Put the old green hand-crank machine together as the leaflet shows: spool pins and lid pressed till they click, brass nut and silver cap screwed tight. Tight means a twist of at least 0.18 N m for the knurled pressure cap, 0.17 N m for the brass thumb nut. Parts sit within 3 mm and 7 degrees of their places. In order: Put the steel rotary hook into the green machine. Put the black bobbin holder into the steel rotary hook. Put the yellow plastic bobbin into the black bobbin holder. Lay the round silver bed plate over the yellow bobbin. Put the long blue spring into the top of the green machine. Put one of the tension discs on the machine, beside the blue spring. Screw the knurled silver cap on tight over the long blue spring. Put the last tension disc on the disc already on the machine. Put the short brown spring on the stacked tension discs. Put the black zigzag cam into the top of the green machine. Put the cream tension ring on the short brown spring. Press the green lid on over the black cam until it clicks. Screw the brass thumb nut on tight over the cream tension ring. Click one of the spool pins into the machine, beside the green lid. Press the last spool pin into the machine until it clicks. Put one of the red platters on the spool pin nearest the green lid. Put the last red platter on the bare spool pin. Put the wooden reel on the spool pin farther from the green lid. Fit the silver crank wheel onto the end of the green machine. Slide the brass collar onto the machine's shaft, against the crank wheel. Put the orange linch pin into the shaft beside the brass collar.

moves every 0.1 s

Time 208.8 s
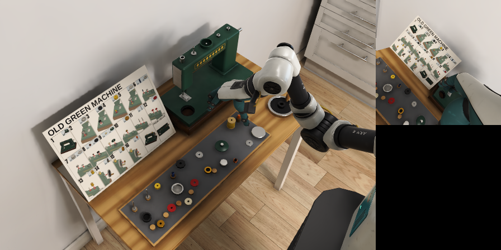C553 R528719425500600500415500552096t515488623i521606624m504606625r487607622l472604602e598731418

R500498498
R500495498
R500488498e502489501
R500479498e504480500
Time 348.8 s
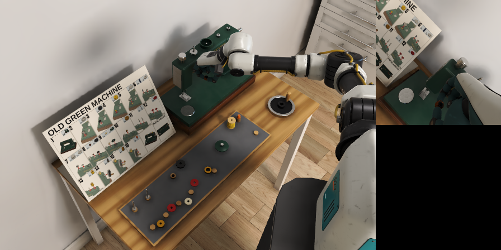C553 R515750494500600500415500553004t518533606i519559608m507545563r490542556l478542551e609693447

R492446523
R491451525500502500500
R489463527501502500500
R487478527501502500500
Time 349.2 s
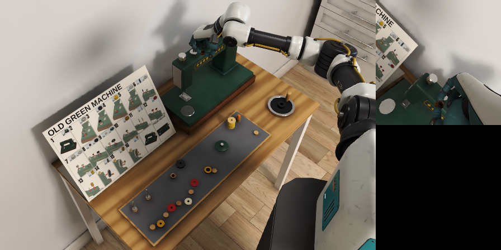C553 R512731505499600500417499555004t518533606i519559608m507545563r490542556l478542551e601691449

R485488527500502500500
R484498526
R485505522501501499500
R491508513501501499500
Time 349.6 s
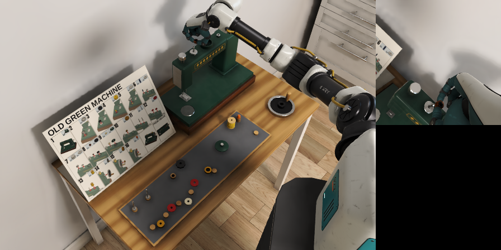C553 R506730516500600499418500557004t518533606i519559608m507545563r490542556l478542551e580698445

R497507505
hold
hold
hold
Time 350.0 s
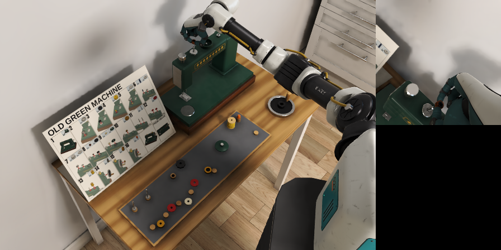C553 R505732518500600500418500557004t518533606i519559608m507545563r490542556l478542551e576698444

hold
hold
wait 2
R502497497
hold
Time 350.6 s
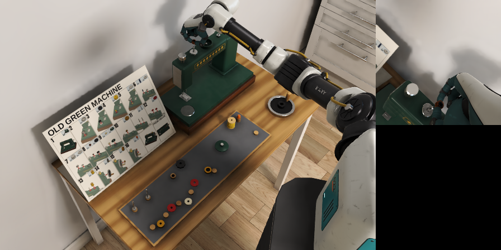C553 R505732518500600500418500557004t518533606i519559608m507545563r490542556l478542551e577699445

hold
hold
R501501499498500500500
R501505499496500501500
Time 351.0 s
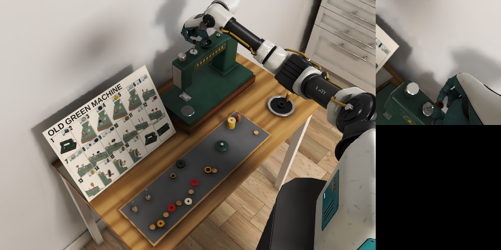C553 R505732518500600498418501558004t518533606i519559608m507545563r490542556l478542551e577698445

R500508498495500501500
R500510498496500500500
R500513498497500500500
R501515498
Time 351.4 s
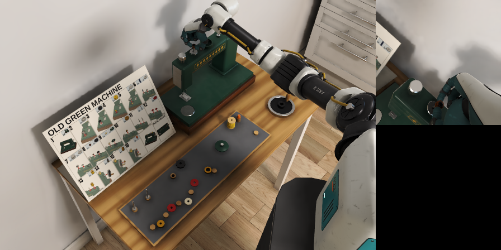C553 R505737517499600493418503557004t518533606i519559608m507545563r490542556l478542551e574698444

R501512498t500502500i501494497
R501507498
hold
hold
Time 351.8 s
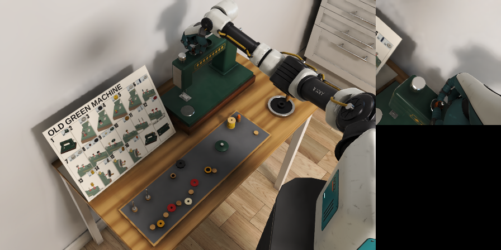C553 R505741517499600493418503557004t518533607i519559608m507545563r490542556l478542551e573699443

hold
hold
hold
hold
R502497498
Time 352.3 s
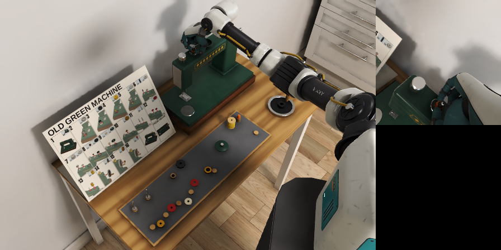C553 R505741517499600493418503557004t518533607i519559608m507545563r490542556l478542551e573699443

hold
hold
Ri501496498
R502496497t500501499i500499499
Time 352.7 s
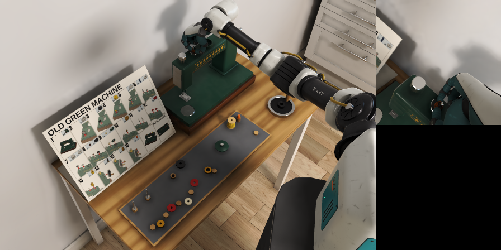C553 R505741517499600493418503557004t518533607i519559608m507545563r490542556l478542551e573699443

Rt500499500i500501500
R501496498t500496501i499503500
R501494498t500494501i500505500
R501489498t499486500i498516499m500499505r500499502l500499501
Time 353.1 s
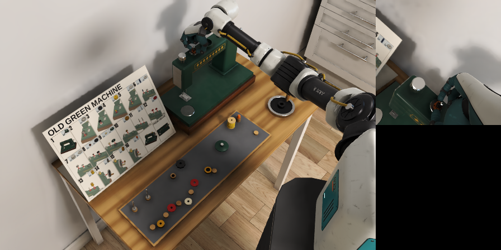C553 R505740517499600493418503557012t518527608i518564608m507545563r490542557l478542551e574699443

R503483496i498514499m500500506r500498506l501498505
R506477493t499493500i499509499m500500506r500500505l500499504
R516475486501501500500t499499499m500500506r500500503l500499502
R523476479r500500502l500500502
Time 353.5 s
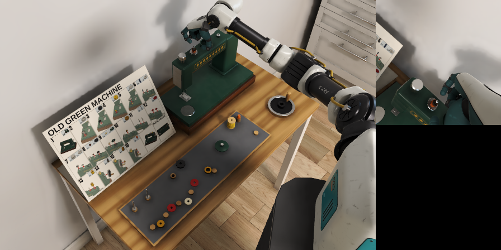C553 R507733515499600494419503558027t517518607i517576607m507544571r490541562l478540556e581698446

R521484477501501500500m500499503r500500502
R515492479500501500500r500500502
R510497481r500500502l500500502
R510497483500502500500r500500502
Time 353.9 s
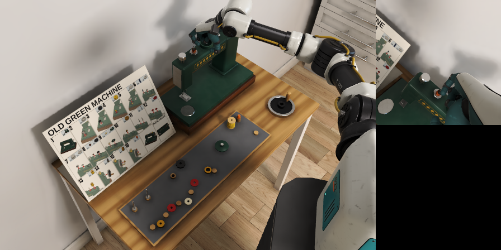C553 R514729506499600495419502559026t516518606i517576607m507543574r490541565l478540558e601689450

R507502479
R501514469500501500500r500499501l501500501
R495524461500501500500
R493527463500502500500l501499501
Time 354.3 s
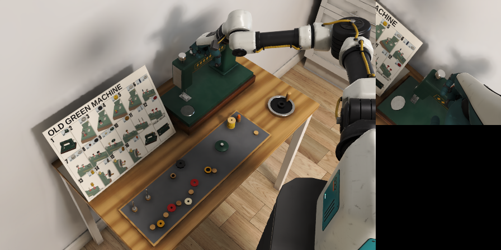C553 R514736494500600496421502561026t516518606i517576607m507543574r490540566l479540559e609673453

R491525469
R490525471500502500500
R488530467501502500500
R487535461501502500500
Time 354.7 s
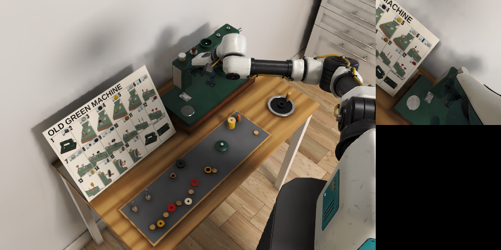C553 R510748482499600496423502563026t516518606i517576607m507543574r490540566l479539560e607699445

R485537457501502500500
R485537458501503499500
R485538457501503499500
R485538458501502500500
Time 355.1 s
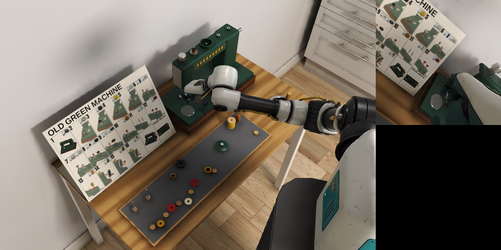C553 R504763465500600497425502566026t516518606i517576607m507543574r490540566l479539560e598724426

R486538459501502500500
R486538458501502500500
R486538458501503500500
R486537459502503500500
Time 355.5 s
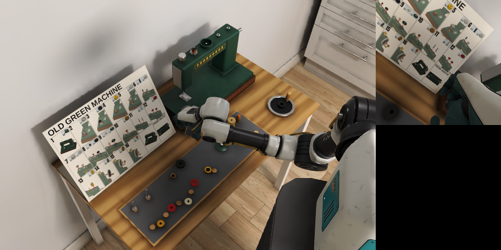C553 R498779449500600498427501569026t516518606i517576607m507543574r490540566l479539560e590738404

R486537460
R487536463501502500500
R491533471
R494528481
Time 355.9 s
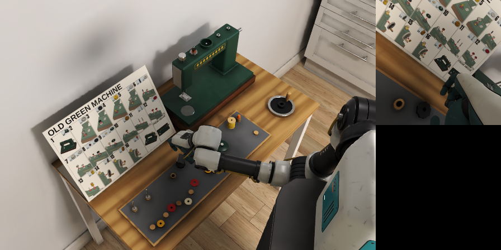C553 R493793436500600500429500570026t516518606i517576607m507543574r490540566l479539560e584742386

R497520491
R499512496
R501505499
hold
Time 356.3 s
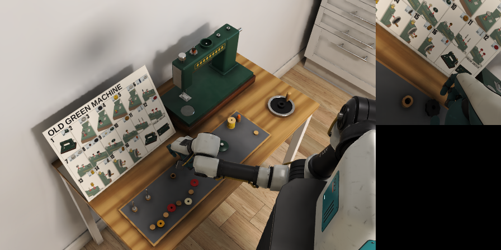C553 R492798435500600500429500570026t516518606i517576607m507543574r490540566l479539560e582743384

hold
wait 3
R499499500
R499499501
hold
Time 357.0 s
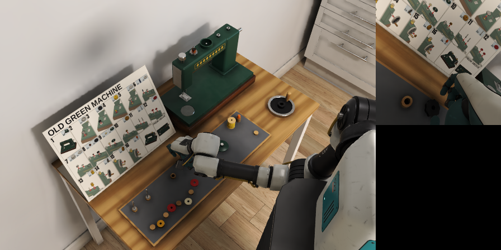C553 R492798435500600500429500570026t516518606i517576607m507543574r490540566l479539560e582743384

hold
hold
R500502499
R500505498
R501509498
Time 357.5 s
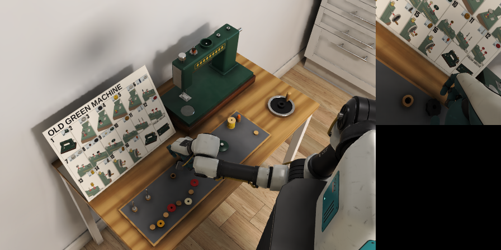C553 R492800435500600500429500570026t516518606i517576607m507543574r490540566l479539560e582743384

R501510498
R501510499
R500506499
R499502499
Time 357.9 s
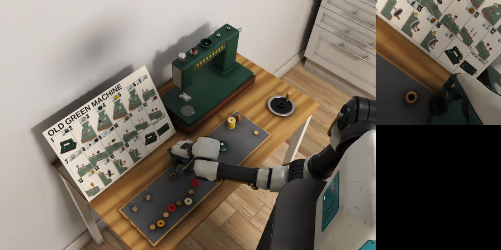C553 R493804435500600500429500570026t516518606i517576607m507543574r490540566l479539560e582743384

hold
R500499499
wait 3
Rt501505500i500495500
R500499499
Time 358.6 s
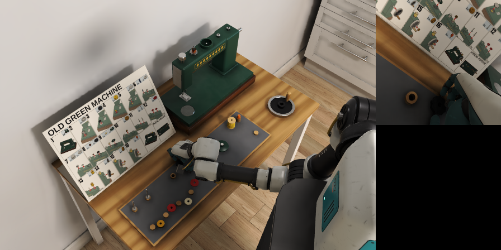C553 R492804435500600500429500570022t517521606i517573607m507543574r490540566l479539560e582743384

Rt500504500i500495500
Ri501495501
hold
Rt500499500i499500500
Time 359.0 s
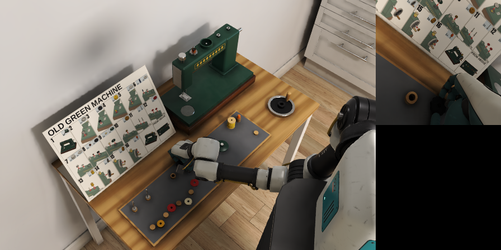C553 R492804435500600500429500570018t516523607i517568608m507543574r490540566l479539560e582743384

Rt500501499i500499499l500500499
Rt500503499i500497498m500500497r500500497l500500497
Rl501500497
Rt501504499i501495499m500500497r500500497
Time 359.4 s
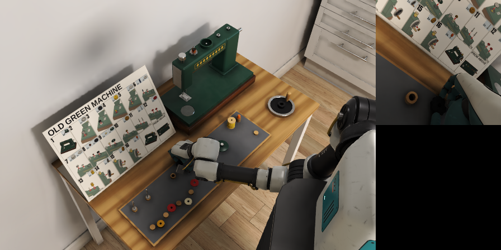C553 R492804435500600500429500570017t516524606i517568607m507543571r490540563l479539557e582743384

R500495499m500500497r500500497l501501497
R500490499m500500497
R500483500m500500497r500500497l500500498
R500477500m500500497r500500497l500500498
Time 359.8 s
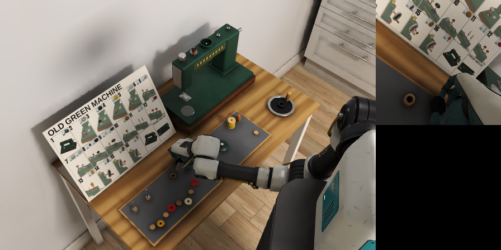C553 R492801435500600500429500570016t517524606i517568608m507543568r490540561l479540554e582743384

R501472502
R503470505m500500497r500501498l500501498
R506469514
R509468524
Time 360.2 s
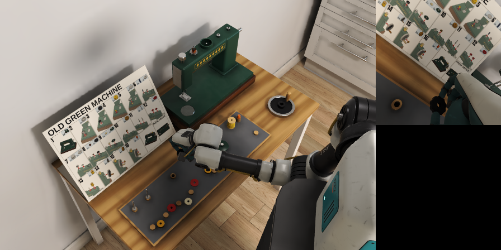C553 R494788439500600500429500570016t517524607i517568608m507543564r490540558l479540552e584742387

R512467534t499503499m500502499r499501499l500501499
R515465541
R516465543
R516465543r500502499
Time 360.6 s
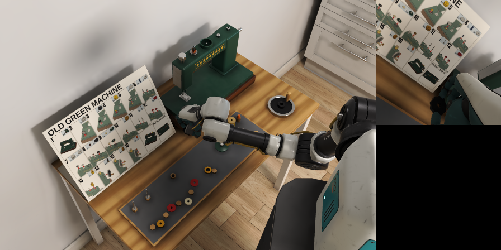C553 R500775455500600500429500570017t517525607i517568608m507545563r490541557l478541551e591738404

R515465543
R515465543
R516465543
R516465543
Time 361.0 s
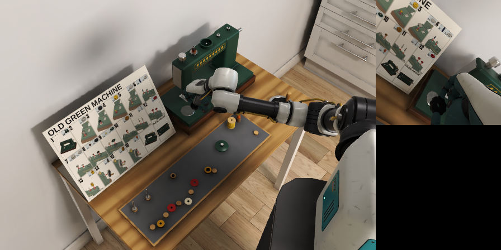C553 R507762473500600500429500570017t516525607i517568608m507545563r490543556l478541551e599725425

R516465543
R516466543
R516465543
R515465543
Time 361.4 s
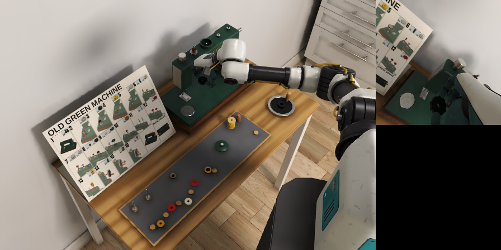C553 R513749491500600500429500570017t516525607i517568608m507545563r490543556l478541551e606705442

R516464544
R515465543
R513468545501501500500
R509473545
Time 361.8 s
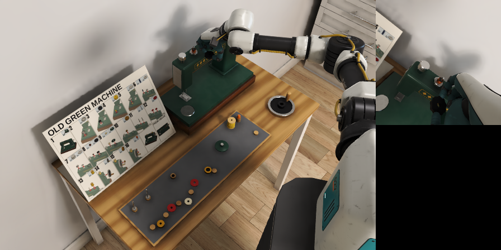C553 R519736509500600500430500571017t516525607i517568608m507545563r490543556l478541551e608685450

R503483541
R497491536
R494498532
R493503528
